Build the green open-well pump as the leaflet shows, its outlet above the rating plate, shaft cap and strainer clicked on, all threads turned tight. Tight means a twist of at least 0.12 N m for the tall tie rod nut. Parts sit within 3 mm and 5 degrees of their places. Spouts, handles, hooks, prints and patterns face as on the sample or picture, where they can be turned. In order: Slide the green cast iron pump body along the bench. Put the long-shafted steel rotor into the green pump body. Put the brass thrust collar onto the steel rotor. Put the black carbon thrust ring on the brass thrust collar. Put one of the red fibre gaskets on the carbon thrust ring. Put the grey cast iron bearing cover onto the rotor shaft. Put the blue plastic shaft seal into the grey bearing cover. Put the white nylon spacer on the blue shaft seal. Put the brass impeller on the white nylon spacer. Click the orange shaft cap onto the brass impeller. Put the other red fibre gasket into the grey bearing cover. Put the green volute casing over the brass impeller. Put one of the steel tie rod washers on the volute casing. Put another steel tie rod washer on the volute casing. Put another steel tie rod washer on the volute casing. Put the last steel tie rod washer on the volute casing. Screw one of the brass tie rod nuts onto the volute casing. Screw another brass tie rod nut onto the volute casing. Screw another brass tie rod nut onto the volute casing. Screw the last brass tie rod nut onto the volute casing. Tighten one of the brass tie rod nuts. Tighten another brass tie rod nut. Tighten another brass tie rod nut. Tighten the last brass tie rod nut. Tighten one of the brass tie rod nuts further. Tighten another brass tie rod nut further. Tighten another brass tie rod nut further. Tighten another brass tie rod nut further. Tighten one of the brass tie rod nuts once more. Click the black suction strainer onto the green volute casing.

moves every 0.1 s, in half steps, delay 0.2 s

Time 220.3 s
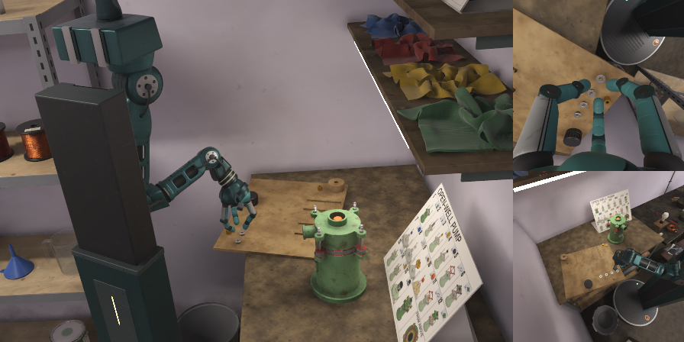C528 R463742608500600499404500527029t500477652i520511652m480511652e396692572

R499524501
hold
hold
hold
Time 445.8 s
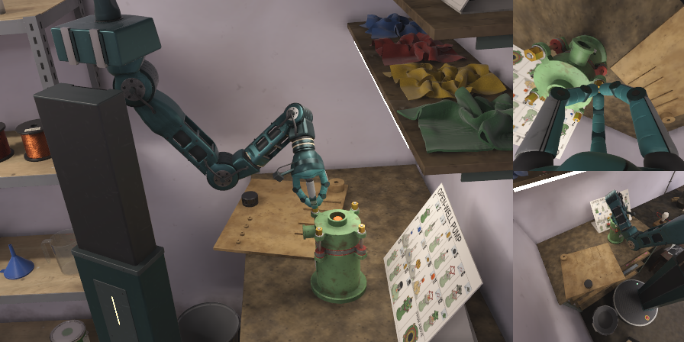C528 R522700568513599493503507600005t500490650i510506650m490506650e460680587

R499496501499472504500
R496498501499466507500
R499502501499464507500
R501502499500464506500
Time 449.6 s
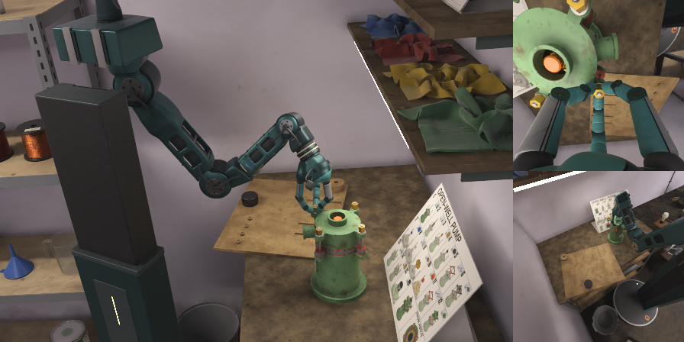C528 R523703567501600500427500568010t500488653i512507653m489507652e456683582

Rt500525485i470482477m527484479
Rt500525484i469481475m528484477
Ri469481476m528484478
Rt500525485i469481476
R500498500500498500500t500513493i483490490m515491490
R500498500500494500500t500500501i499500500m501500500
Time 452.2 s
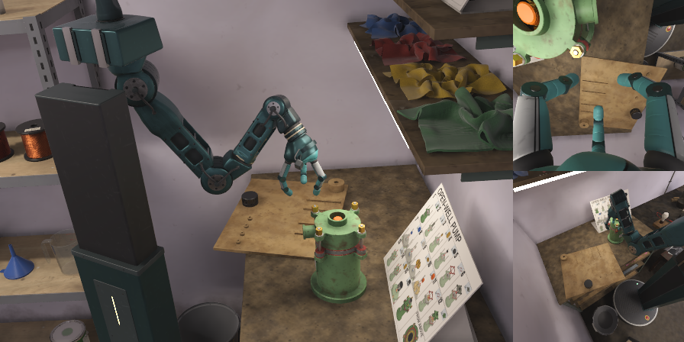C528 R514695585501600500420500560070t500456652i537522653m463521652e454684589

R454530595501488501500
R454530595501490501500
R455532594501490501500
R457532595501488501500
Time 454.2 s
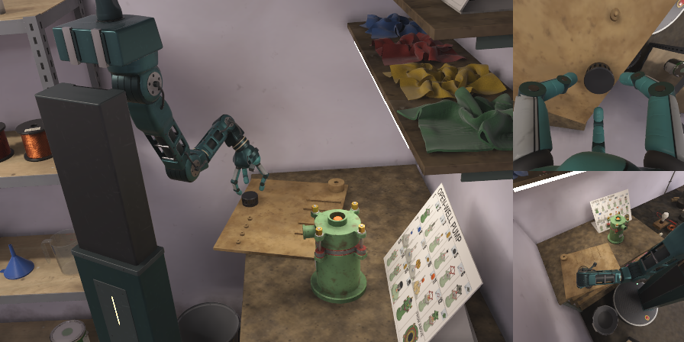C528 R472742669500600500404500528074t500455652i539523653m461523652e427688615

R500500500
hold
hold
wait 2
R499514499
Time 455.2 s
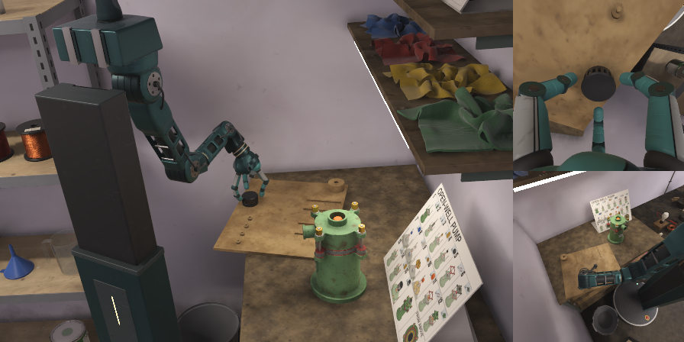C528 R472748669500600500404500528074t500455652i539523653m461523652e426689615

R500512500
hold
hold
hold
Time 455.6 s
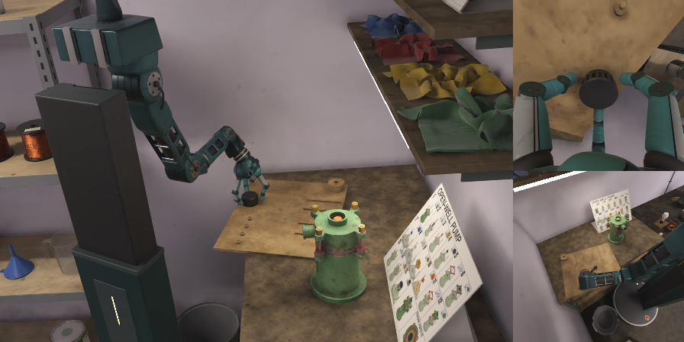C528 R472752669500600500404500528074t500455652i539523653m461523652e426689615

Rt500505500i495497500m505497500
Rt500511500i490494500m509495500
Rt500512500i489494500m510494500
Rt500504499i494497499m506497499
Rt500517494i478488491m522487491
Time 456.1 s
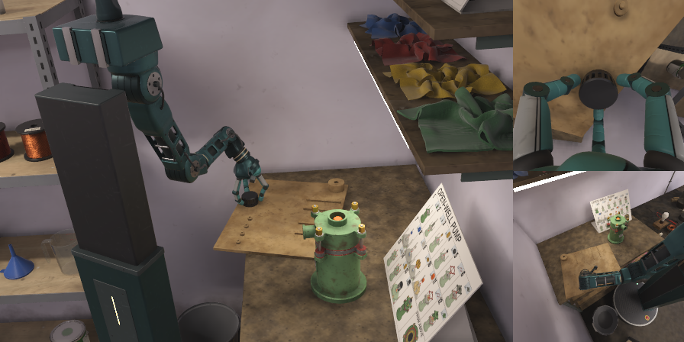C528 R472752669500600500404500528059t500462652i533519653m467519652e426689615

Rt500532486i462478477m539478478
Rt500539479i454473466m546473466
Ri455474467
R500492500m546474467
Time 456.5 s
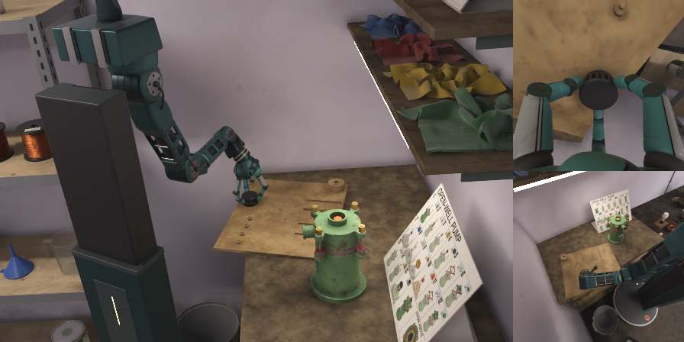C528 R472752669500600500404500528053t500465652i530517651m469518652e426689615

R500478500
R504456493500502500500
R510436482
R518424465500504500500
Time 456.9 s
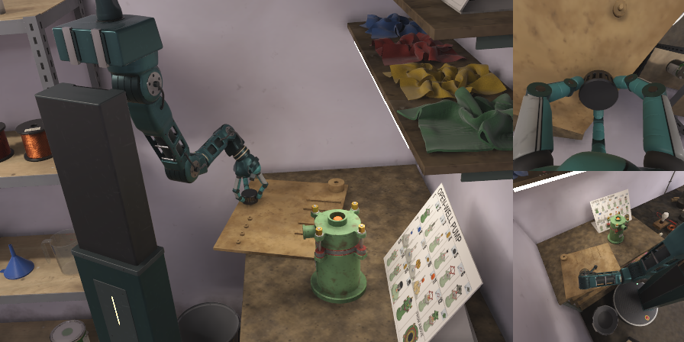C528 R472749669500600500404500528052t500466651i530517651m470517651e426689615

R528420446500508500500
R538424431500510500500
R544430422499512501500
R545438418499512501500
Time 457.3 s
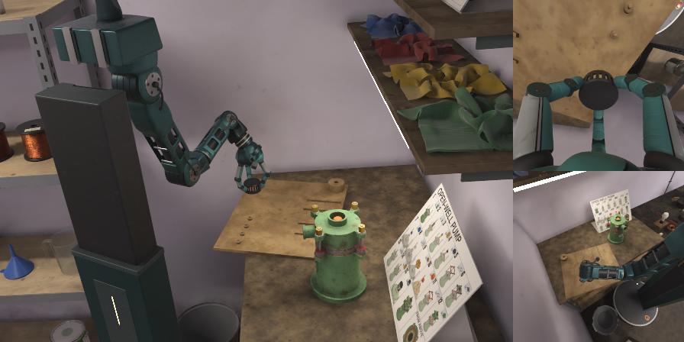C528 R476733661500600501405500532052t500466651i530517651m470517651e427690611

R546442416499512499500
R548446412499512499500
R548450409497514500500
R549452411499514501500
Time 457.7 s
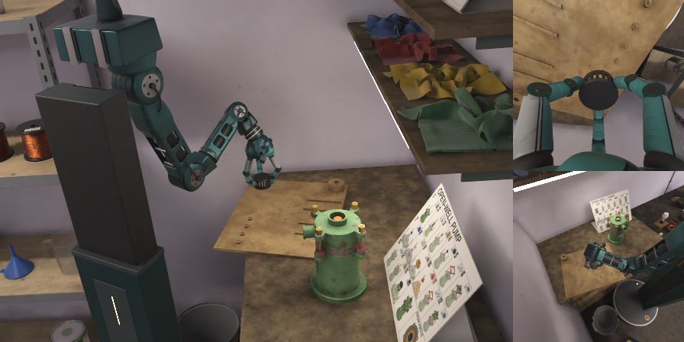C528 R487718641500600501409500541052t500466651i530517651m470517651e431691605

R549454411500514500500
R551456409499512499500
R549460408499512499500
R549460408499514499500
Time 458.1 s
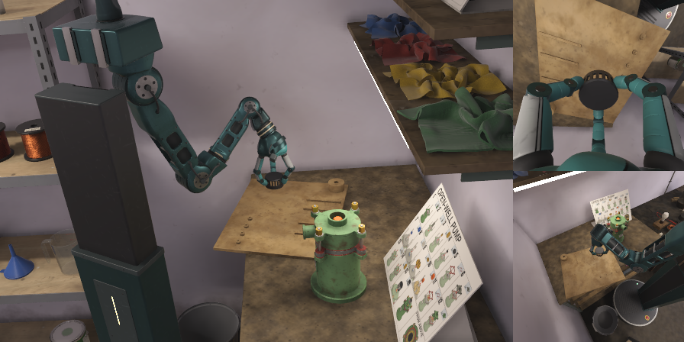C528 R497710624499600501413499549052t500466651i530517651m470517651e436690603

R551460406500514500500
R551462406499514501500
R551464406497514500500
R552464408499514499500
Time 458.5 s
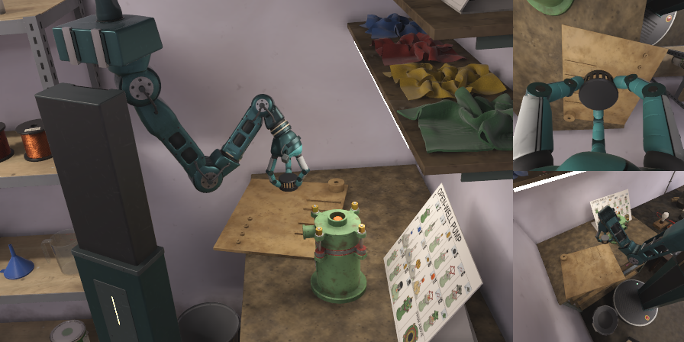C528 R507701605500600501418499557052t500466651i530517651m470517651e445688598

R551464406499514499500
R552466405499514499500
R552468405500514500500
R551470404500514500500
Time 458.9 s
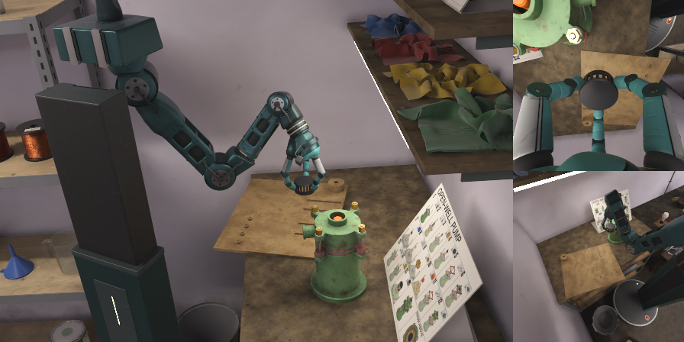C528 R518694585500600500425499566052t500466651i530517651m470517651e456683592

R551472404499514499500
R549478408499512499500
R546486416499512499500
R535498436499510499500
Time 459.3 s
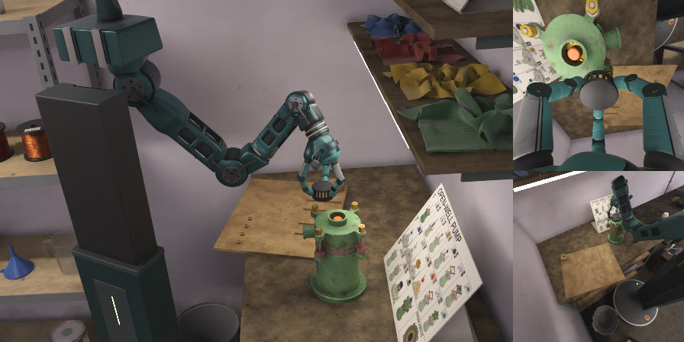C528 R531688563499600501432499573052t500466651i530517651m470517651e469673580

R520512460499506499500
R508516483
R501512496
hold
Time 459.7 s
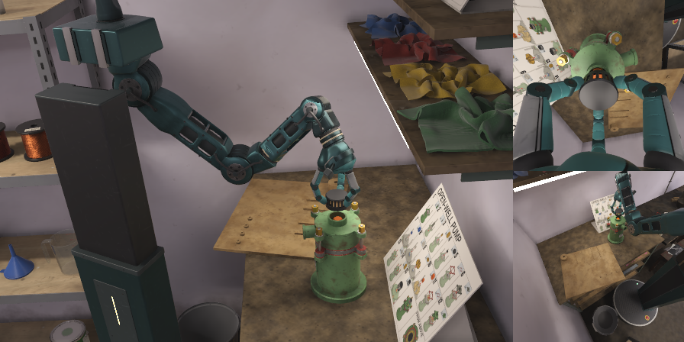C528 R536689553499600500436499577052t500466651i530517651m470517651e472670575

hold
hold
hold
hold
hold
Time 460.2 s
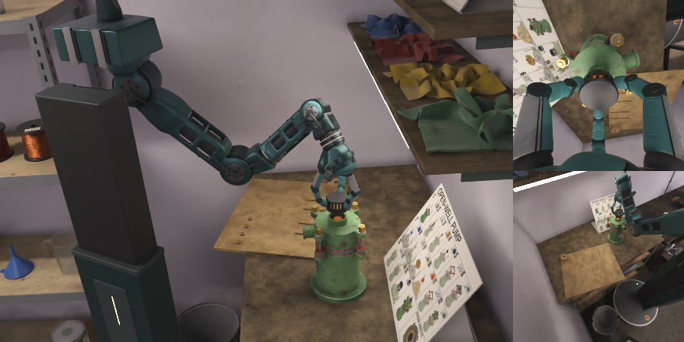C528 R536690553500600500436500577052t500466651i530517651m470517651e472670575

R500506500504500504500
R501516501507500507500
R501526499507500507500
R501530499506500506500
R501524499
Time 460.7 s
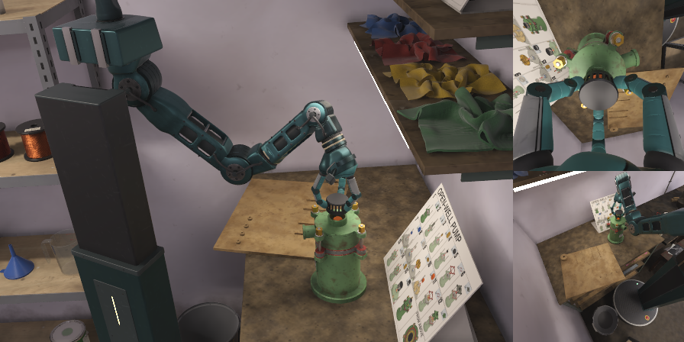C528 R536693553496600504436495576052t500466651i530517651m470517651e472669574

R500516500
R499514501
R499514501
R499518501
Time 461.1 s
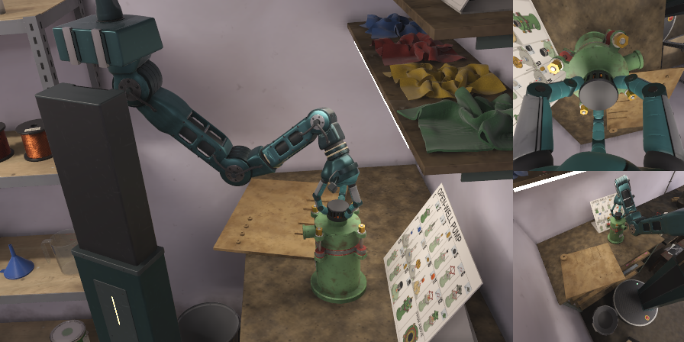C528 R536696553495600505436493576052t500466651i530517651m470517651e472670574

R500522500501500501500
R499522501
R499516501
R499518501
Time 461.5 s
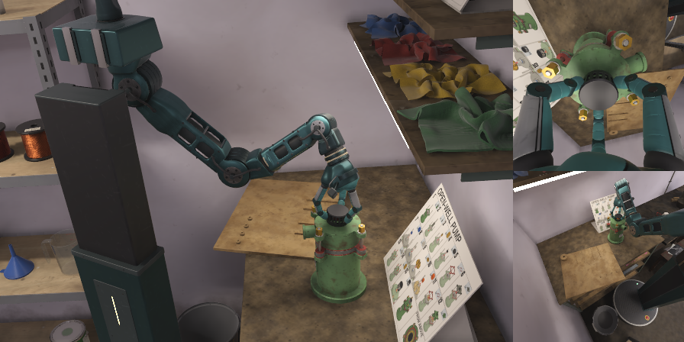C528 R536700553494600505436492576052t500466651i530517651m470517651e470671574

R499524501
R499528501501500504500t500537482
R497530503
R497532503
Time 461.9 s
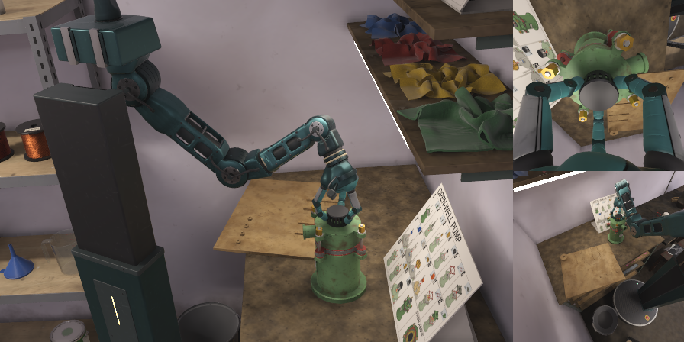C528 R536701553496600505436494576052t500466650i530517651m470517651e470672574

hold
hold
hold
R500520503
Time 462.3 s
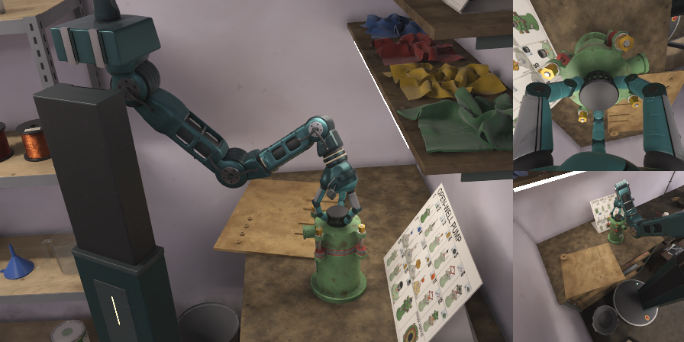C528 R536701553496600504436495576052t500466650i530517651m470517651e470672575

R501510501
R501502501504500504500
R501492501
R501492501
hold
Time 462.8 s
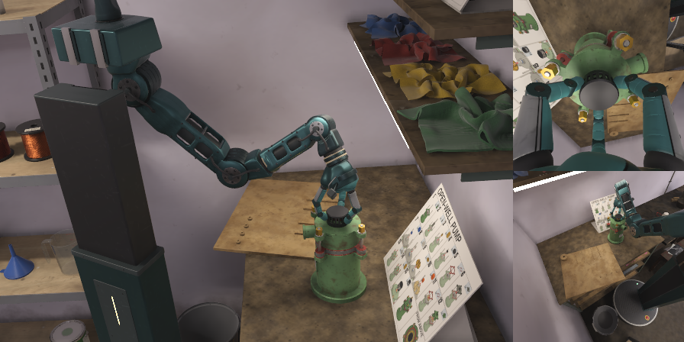C528 R536701553495600504436494576052t500466650i530517651m470517651e470672575

hold
Rt500520493i474485488m526485488
R501494501t500501500i500500501m501500500
R501496501t500499500i501500500m499500500
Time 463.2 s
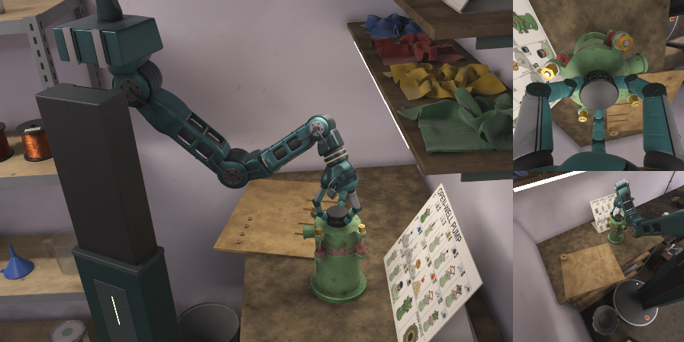C528 R536701553495600505436493576052t500466650i530517652m470517651e470672575

Rt500499500m499500500
Rt500499500i500500499m499500500
Rt500498499i501500499m498501499
Rt500492501i506504500m493504500
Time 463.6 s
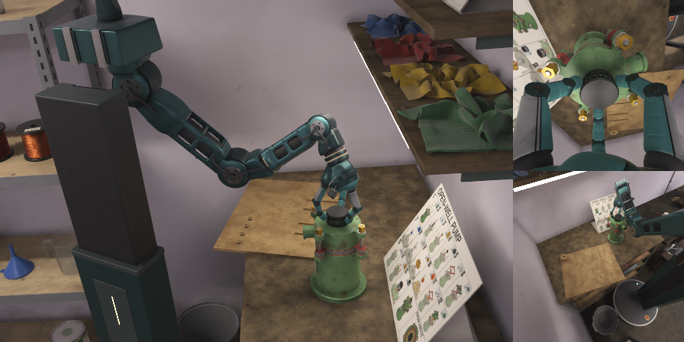C528 R536700553495600505436492576058t500464651i533519653m468519652e470671574

R500498500t500492501i507504499
R500486500i505503500
R499472499t500498501
R499458499
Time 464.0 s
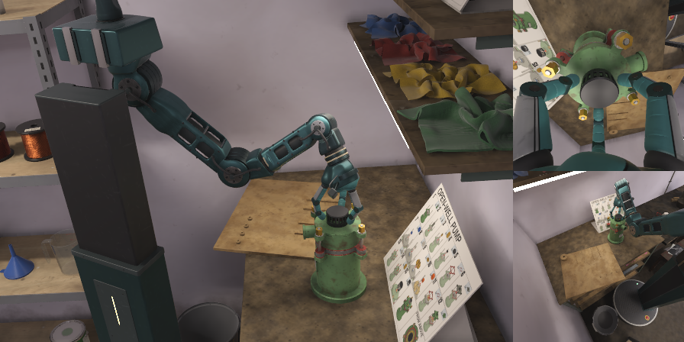C528 R537700553494600506436492576070t500457652i538522652m463522652e471671574

R500454500
R499468501
hold
hold
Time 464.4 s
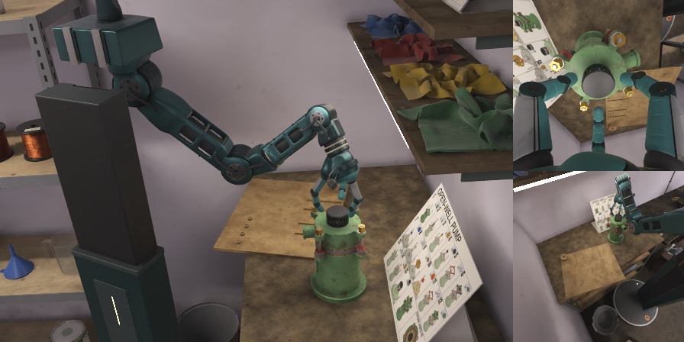C528 R536692553495600506436492576074t500455652i540523652m461523652e473668574

hold
R494490509500496500500t500506500i495497500m505497500
R487480518500490500500t500511500i491495500m509495500
R475484537500480497500t500512500i490494500m510494500
R462496552500472497500t500512500i490494500m510494500
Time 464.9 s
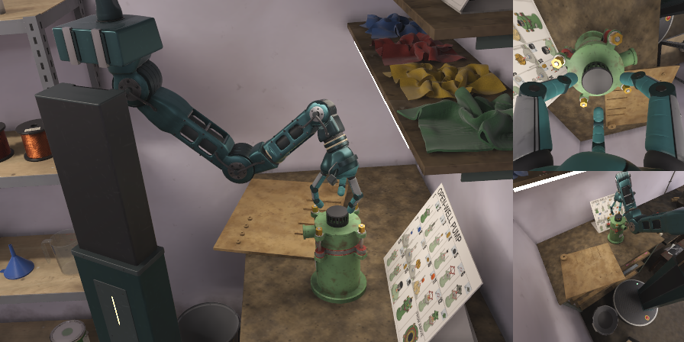C528 R536690554494600506435492576072t500456653i539522652m462522652e474668574

R449510568500466497500t500512500i490494500m510494500
R444522577500464497500t500512500i490494500m510494500
R437534581500466497500t500513500i490494500m510494500
R437538581501470499500t500505500i490494500m510494500
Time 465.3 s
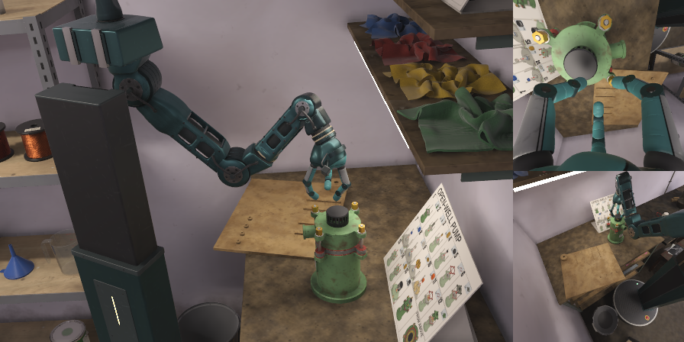C528 R529689564496600505422494563042t500472653i526515652m474515652e468674578

R435542579501476499500t500505500i495497500m504497500
R434546578501480499500i495497500m505497500
R434550575500484497500t500505498i496497498m504497498
R434550572499490499500t500511495i487493493m513492493
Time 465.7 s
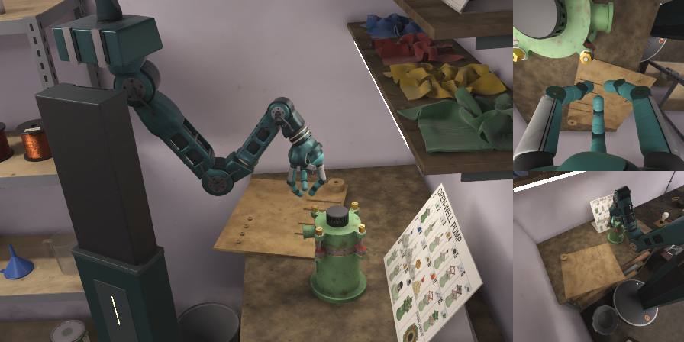C528 R514698582497600504410496543017t500484653i515509653m485509653e450686587

R432550571t500500501i499500500m501500500
R432550571500500500500t500496502
R431552570500506500500t500495502
R432554568500512500500
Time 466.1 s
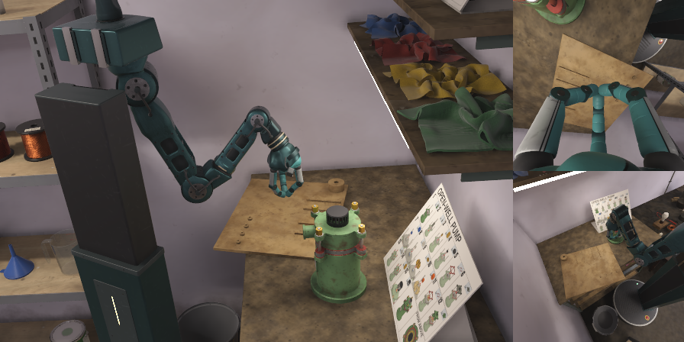C528 R499708597498600502407497537005t500489652i509505650m491505650e432693591

R431556567500518500500
R430556565499522499500
R430556565499526499500
R430558562499532501500
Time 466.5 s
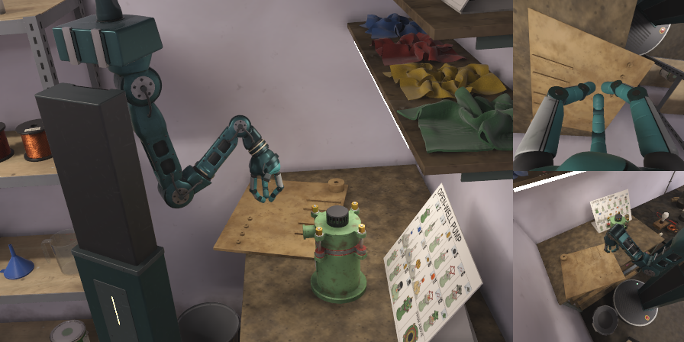C528 R487718610499600502410498544011t500486652i512507652m488507652e422695590

R435558557499536501500
R441560551500536500500
R451560544500534500500
R459560536501530501500
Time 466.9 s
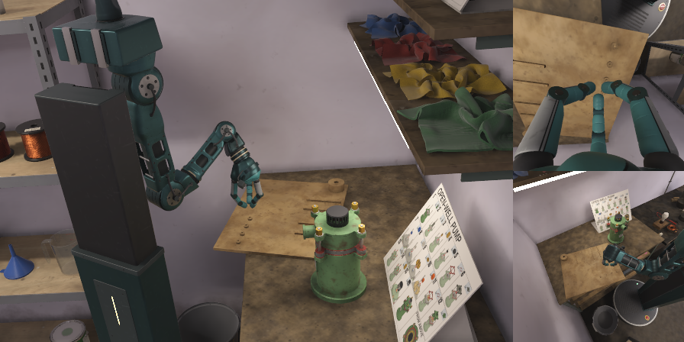C528 R472730622500600500422500562011t500486652i512507652m488507652e415695589

R476552521501520501500
R489540509
R497522503
hold
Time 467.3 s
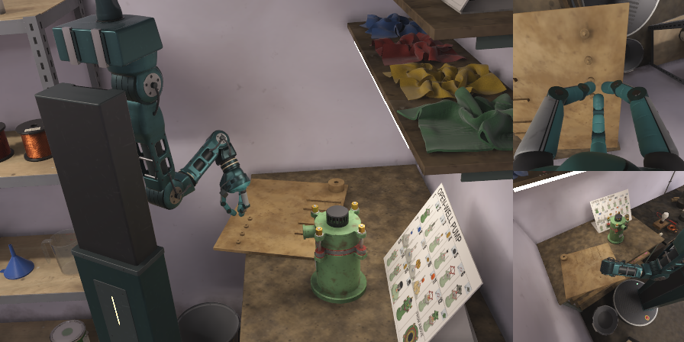C528 R463742630500600500436500577011t500486652i512507652m488507652e415695590

hold
hold
R500500500500502500500
hold
R501500501500500500500
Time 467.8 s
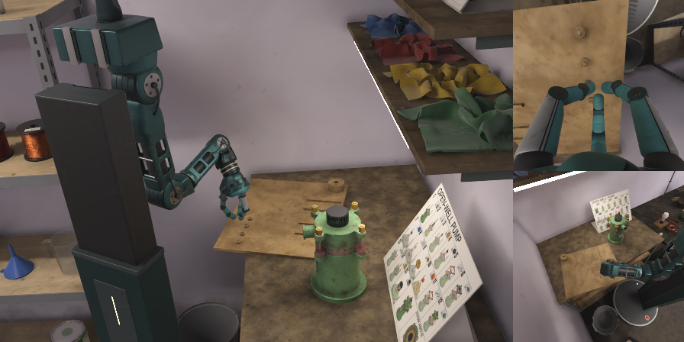C528 R463745630500600500437500577011t500486652i512507652m488507652e415695589

hold
hold
hold
R500514497
R500528497
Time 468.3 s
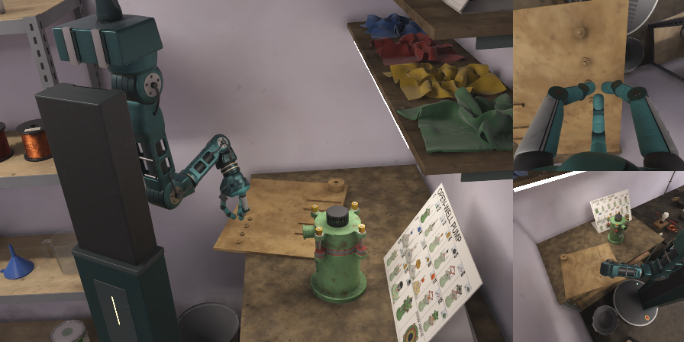C528 R463745630500600500437500578011t500486652i512507652m488507652e415695590

R500538497
R500538500501500499500
R500530500
R500520500
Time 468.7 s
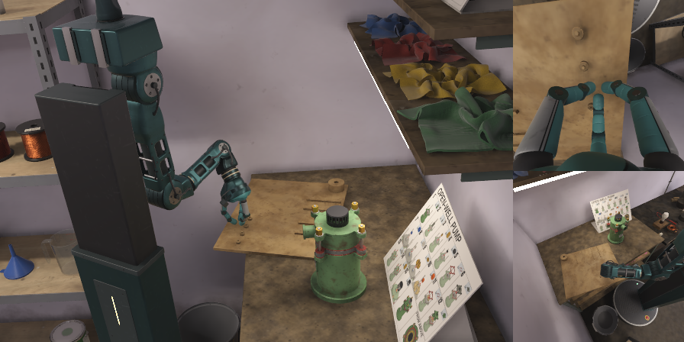C528 R463752630500600500437500578011t500486652i512507652m488507652e415695589

R500514500
R500510500
hold
hold
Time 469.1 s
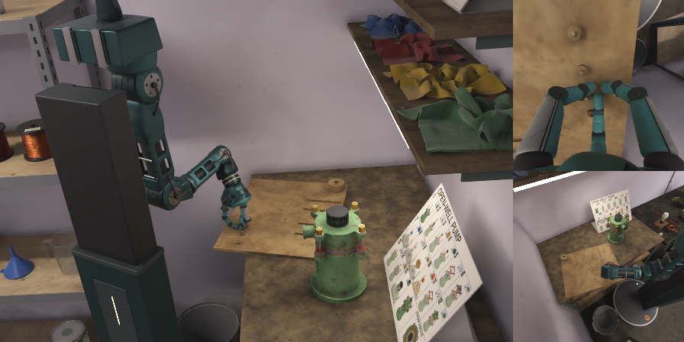C528 R463755630500600500437500578011t500486652i512507652m488507652e414695589

R513506501500498500500
R528506503
R544506504500496500500m499501501
R554506503t500498501i501500501
